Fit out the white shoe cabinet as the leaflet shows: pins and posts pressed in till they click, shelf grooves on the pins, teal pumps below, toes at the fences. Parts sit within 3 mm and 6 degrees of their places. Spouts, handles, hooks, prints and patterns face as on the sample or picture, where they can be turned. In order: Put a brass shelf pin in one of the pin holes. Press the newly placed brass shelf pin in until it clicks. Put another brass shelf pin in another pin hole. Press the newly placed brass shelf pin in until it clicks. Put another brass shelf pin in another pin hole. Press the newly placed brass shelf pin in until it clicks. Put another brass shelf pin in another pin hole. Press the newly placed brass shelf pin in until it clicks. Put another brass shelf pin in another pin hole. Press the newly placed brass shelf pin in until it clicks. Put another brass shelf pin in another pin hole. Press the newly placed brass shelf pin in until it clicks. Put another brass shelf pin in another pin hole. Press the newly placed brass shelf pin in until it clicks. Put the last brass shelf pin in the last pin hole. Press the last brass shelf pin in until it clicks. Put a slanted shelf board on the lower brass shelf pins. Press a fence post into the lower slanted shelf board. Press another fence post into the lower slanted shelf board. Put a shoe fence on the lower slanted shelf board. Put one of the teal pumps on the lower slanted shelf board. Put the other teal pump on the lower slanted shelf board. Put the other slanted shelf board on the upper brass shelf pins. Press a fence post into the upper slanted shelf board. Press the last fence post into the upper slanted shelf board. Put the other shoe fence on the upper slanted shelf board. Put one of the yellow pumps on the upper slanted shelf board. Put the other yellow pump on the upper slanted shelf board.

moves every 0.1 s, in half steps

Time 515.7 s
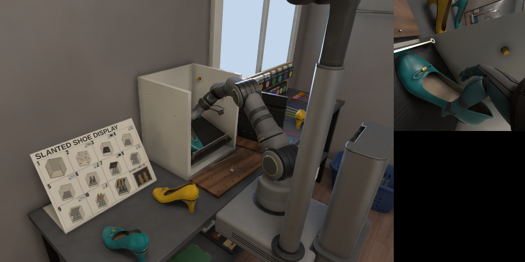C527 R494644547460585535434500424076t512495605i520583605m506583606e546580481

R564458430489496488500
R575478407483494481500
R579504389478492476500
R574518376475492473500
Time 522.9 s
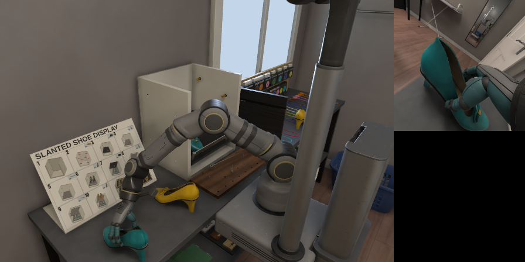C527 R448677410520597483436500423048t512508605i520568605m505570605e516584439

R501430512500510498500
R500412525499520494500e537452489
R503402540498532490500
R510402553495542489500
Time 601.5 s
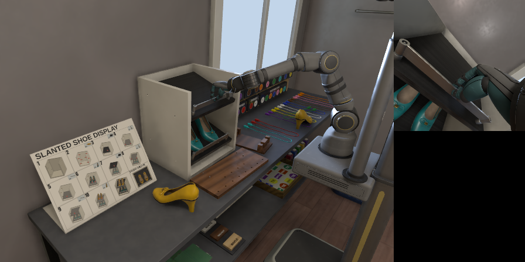C527 R523609543471590532438457566000t513532604i520543606m506545605e630563528

hold
hold
Rm498493496
hold
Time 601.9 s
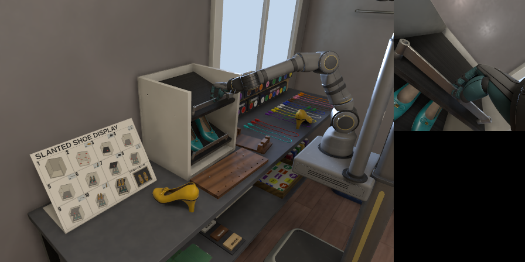C527 R522609543471590532438457566000t513532604i520543606m506545605e630563528

hold
R497498503t504522490i497488495m500490494
R493496504t505529484i496485493m500487492
R491496504m499486492
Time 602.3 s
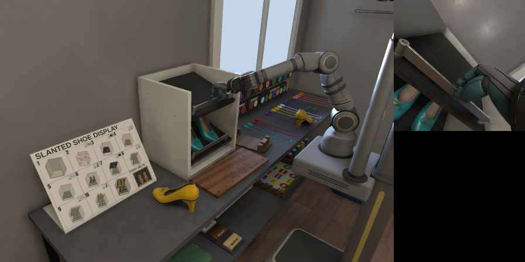C527 R522609543471590532438457566000t512533604i521542605m506544605e629563528

R489496505t505530483i495485493m498485491
R489496507m500487492
R491496506t507531483
R497498505
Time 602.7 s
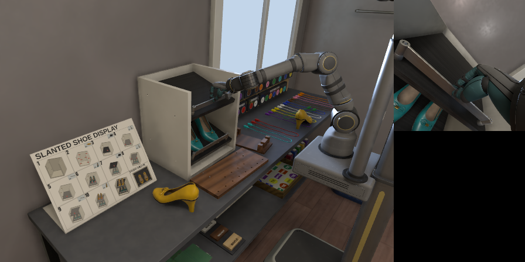C527 R521609543471590532438457566000t511532604i519542605m504543604e628564528

R503500503500500500500
R507500503m500488494
R509502502
Ri496484492m499487492
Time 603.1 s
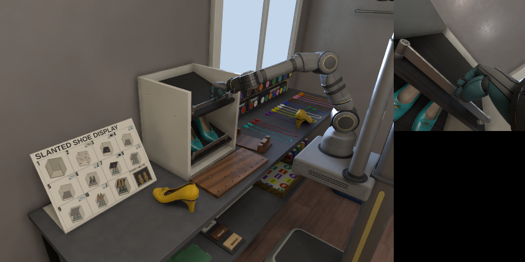C527 R522609543471590532438457566000t512533604i519543606m507544605e629563528

Rm497485490
R502500501
Ri495485492
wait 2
Rt502516494i497492497m499492496
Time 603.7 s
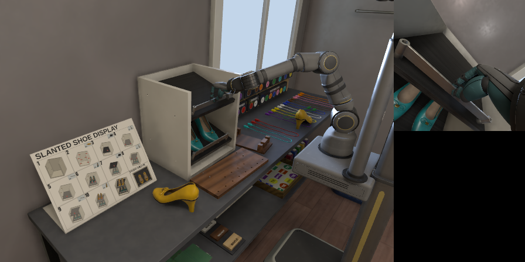C527 R522609543471590532438457566000t513533604i521543606m506544605e630563528

Rt499500500i499500500m500499500
Rt500499500i499501500m500501500
Rt500499500i499501500m500501500
Rt500499499i500502499m500502499
Rt500498500i500502500m500502500
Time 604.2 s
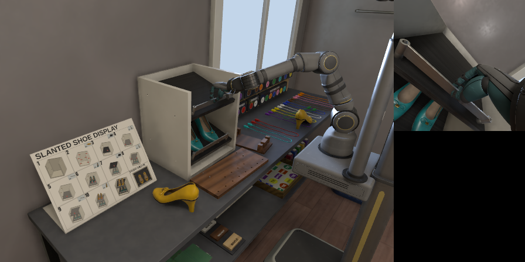C527 R522609542471590532438457566003t512531604i521545606m506546606e630563528

Rt500491500i501511499m500509499
Rt500491501i499511500m499509500
Rt500494500i499508500
Rt500499500
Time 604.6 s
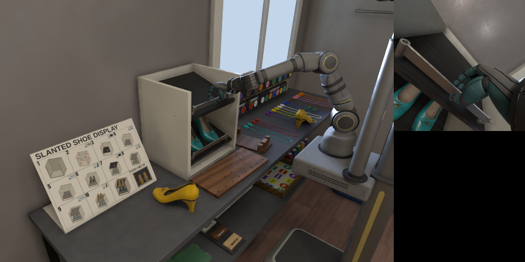C527 R522609542471590532438457566020t512523604i520555605m506555605e630563528

hold
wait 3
R502494501
R504486499
R508472498t500494500i500505500m500505500
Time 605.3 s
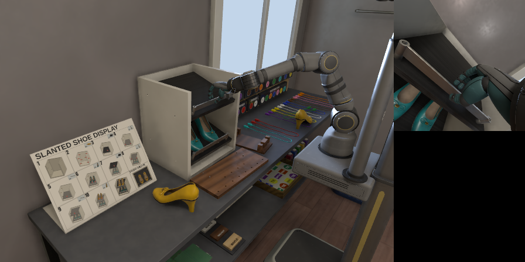C527 R522608542471590532438457566021t512523604i520556606m505556605e630563528

R513462495t500489500i500511500m500511500
R530458497495500495500t500484500i500515500m500515500
R558464501489500488500t500482500i500517500m500517500
R589476512483500481500t500481500i500518500m500518500
